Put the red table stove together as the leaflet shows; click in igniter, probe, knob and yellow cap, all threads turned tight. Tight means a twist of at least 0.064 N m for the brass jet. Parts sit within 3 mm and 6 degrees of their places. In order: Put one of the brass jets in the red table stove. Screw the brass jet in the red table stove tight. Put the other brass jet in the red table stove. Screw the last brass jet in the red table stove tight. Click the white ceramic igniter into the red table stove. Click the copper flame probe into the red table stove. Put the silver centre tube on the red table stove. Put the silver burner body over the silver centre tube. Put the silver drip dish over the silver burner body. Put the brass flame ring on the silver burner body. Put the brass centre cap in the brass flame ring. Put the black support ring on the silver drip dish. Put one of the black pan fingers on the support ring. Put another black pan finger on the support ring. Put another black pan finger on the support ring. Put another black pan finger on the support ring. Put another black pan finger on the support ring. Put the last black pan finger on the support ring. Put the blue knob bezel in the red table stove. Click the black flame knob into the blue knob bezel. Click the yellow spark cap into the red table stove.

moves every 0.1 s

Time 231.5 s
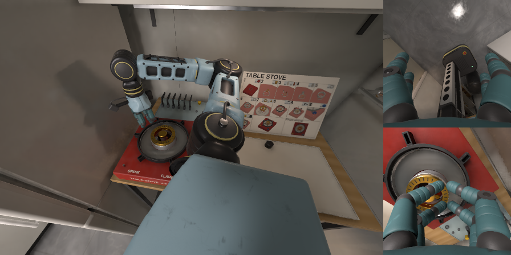C548 R457588348500600499436501577001t519489628i519506627m481507627r481492627e530547358 L446560130503600492435507575112t519566631i519434631m481434631r481566631e515530120 E425548

R526516578501483500500t500499501i500502501m500501501r500500501
R531517582501480500500t500495503i500511504m500509504r500491504
R535518583501478500500i500512505e523505490
R539519581501476500500e519506492
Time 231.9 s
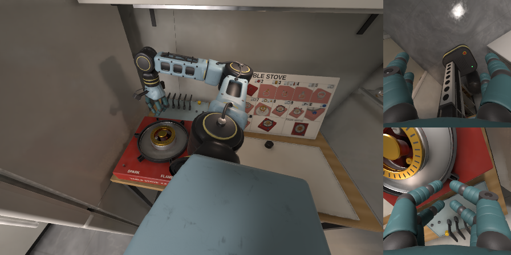C548 R466594373500600499422501562011t519486630i519513630m481513630r481487630e538549355 L446560130502600492435507575112t519566631i519434631m481434631r481566631e515531120 E425548

R544519580501475500500
R547519578501475500500
R551518575502476500500
R554518573502477500500
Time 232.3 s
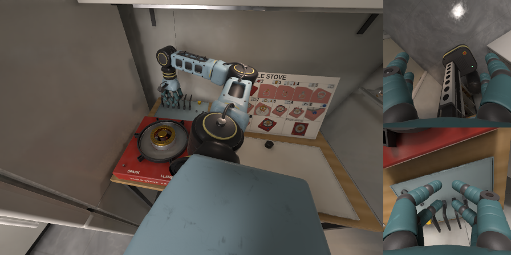C548 R480600397500600498408500540014t519485631i519515631m481515631r481485631e542549353 L446560130502600492435507575112t519566631i519434631m481434631r481566631e515530120 E425548

R556518569502479500500
R555516563502481500500
R549514553502485500500
R540511542502489500500
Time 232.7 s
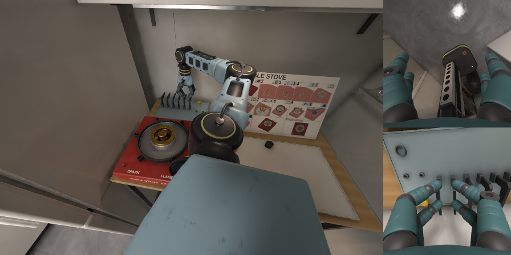C548 R496605416499600499402499521014t519485631i519515631m481515631r481484631e541549354 L446560130502600492435507575112t519566631i519434631m481434631r481566631e515530120 E425548

R526507527
R514503514501496499500
hold
hold
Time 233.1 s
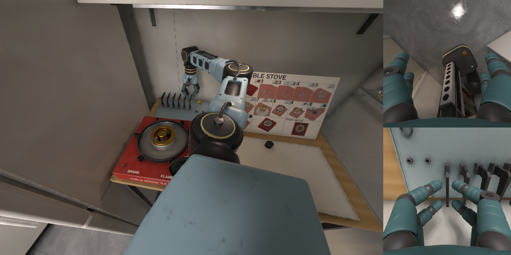C548 R501606421500600499401500517014t519485631i519515631m481515631r481484631e539549355 L446560130502600492435507575112t519566631i519434631m481434631r481566631e515530120 E425548

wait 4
R499499499
hold
hold
R499507498
R499515498
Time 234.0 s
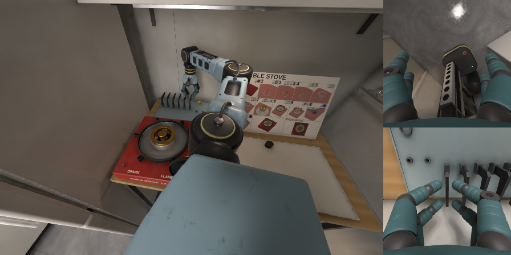C548 R501606421500600500401500516014t519485631i519515631m481515631r481484631e539549355 L446560130502600492435508575112t519566631i519434631m481434631r481566631e515530120 E425548

R499519498e499505499
R500519498
R500513499
R500507499
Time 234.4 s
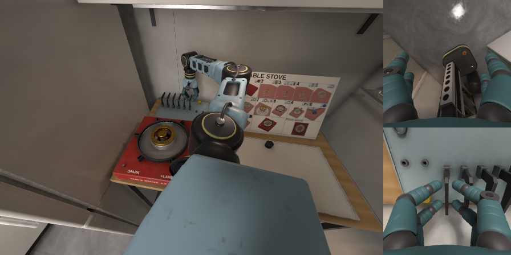C548 R501612420500600500401500516014t519485631i519515631m481515631r481484631e539550355 L446560130502600492435508575112t519566631i519434631m481434631r481566631e515530120 E425548

hold
Rt500504500i500496500m500496500r500504500
hold
Rt500504500i500496500r500505500
